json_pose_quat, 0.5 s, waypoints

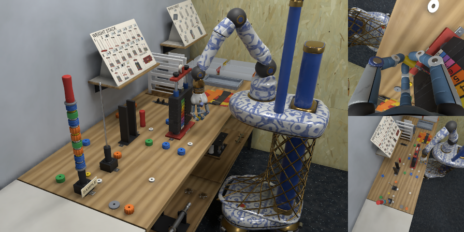R 328 266 107, -7 0 -100, 100 0 -7, 13, tips 0 -12 145, 15 6 146, -14 6 146. Base. Camera -247 1770 955, 39 -80 -46, -90 -44 0
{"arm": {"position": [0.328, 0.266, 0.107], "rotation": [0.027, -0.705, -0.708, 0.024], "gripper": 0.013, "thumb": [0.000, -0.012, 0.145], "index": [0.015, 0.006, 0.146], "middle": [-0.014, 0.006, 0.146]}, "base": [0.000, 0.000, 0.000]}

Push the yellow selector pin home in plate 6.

{"arm": {"position": [0.339, 0.265, 0.107], "rotation": [0.027, -0.706, -0.708, 0.024], "gripper": 0.000, "thumb": [0.000, -0.008, 0.143], "index": [0.003, 0.004, 0.141], "middle": [-0.003, 0.004, 0.141]}}
